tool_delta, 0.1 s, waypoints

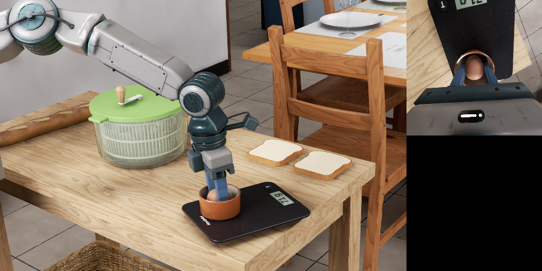R -6 640 1198, 9 100 3, 34 0 -94, 41. Camera 689, -2 39 92, 100 6 0

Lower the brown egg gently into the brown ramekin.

R500500500500500500499
